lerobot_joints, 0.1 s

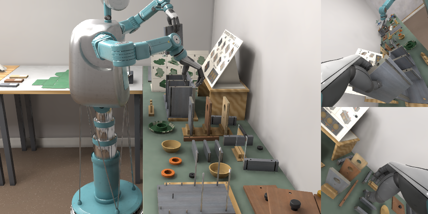R joints 112 73 -102 124 67 -69 55, 462 -311 304, 0 0 -100, 100 1 0, 35, tips 15 21 125, 22 72 125, 4 72 125. L joints 78 75 -36 100 113 -88 -31, 422 354 446, 14 -6 -99, -49 87 -12, 13, tips 15 -33 124, 22 -61 125, 5 -61 125. Torso joints 379. Base. Camera 247 -1875 788, 4 93 -36, 100 -4 2
{"right_j1.pos": 111.9, "right_j2.pos": 73.4, "right_j3.pos": -101.6, "right_j4.pos": 123.9, "right_j5.pos": 67.3, "right_j6.pos": -68.5, "right_j7.pos": 54.9, "right_grip.pos": 37, "right_thumb_x.pos": 14.9, "right_thumb_y.pos": 21.5, "right_thumb_z.pos": 124.7, "right_index_x.pos": 21.5, "right_index_y.pos": 71.8, "right_index_z.pos": 125.4, "right_middle_x.pos": 4.1, "right_middle_y.pos": 71.8, "right_middle_z.pos": 125.0, "left_j1.pos": 78.3, "left_j2.pos": 74.5, "left_j3.pos": -36.3, "left_j4.pos": 99.8, "left_j5.pos": 113.2, "left_j6.pos": -88.4, "left_j7.pos": -31.1, "left_grip.pos": 14, "left_thumb_x.pos": 15.4, "left_thumb_y.pos": -32.9, "left_thumb_z.pos": 124.3, "left_index_x.pos": 21.5, "left_index_y.pos": -60.7, "left_index_z.pos": 125.2, "left_middle_x.pos": 4.7, "left_middle_y.pos": -61.3, "left_middle_z.pos": 125.0, "t1.pos": 379.2, "forward.pos": 0.0, "left.pos": 0.0, "turn_left.pos": 0.0}

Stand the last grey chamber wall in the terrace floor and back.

{"right_j1.pos": 111.9, "right_j2.pos": 73.5, "right_j3.pos": -101.6, "right_j4.pos": 123.9, "right_j5.pos": 67.3, "right_j6.pos": -68.5, "right_j7.pos": 54.9, "right_grip.pos": 37, "right_thumb_x.pos": 14.8, "right_thumb_y.pos": 21.6, "right_thumb_z.pos": 124.7, "right_index_x.pos": 21.5, "right_index_y.pos": 71.8, "right_index_z.pos": 125.4, "right_middle_x.pos": 4.1, "right_middle_y.pos": 71.8, "right_middle_z.pos": 124.9, "left_j1.pos": 75.6, "left_j2.pos": 72.8, "left_j3.pos": -36.7, "left_j4.pos": 96.8, "left_j5.pos": 116.4, "left_j6.pos": -91.1, "left_j7.pos": -40.4, "left_grip.pos": 0, "left_thumb_x.pos": 16.9, "left_thumb_y.pos": -50.9, "left_thumb_z.pos": 118.3, "left_index_x.pos": 20.8, "left_index_y.pos": -50.8, "left_index_z.pos": 122.0, "left_middle_x.pos": 4.3, "left_middle_y.pos": -55.6, "left_middle_z.pos": 123.0, "t1.pos": 379.3, "forward.pos": 0.0, "left.pos": -0.3, "turn_left.pos": 0.0}
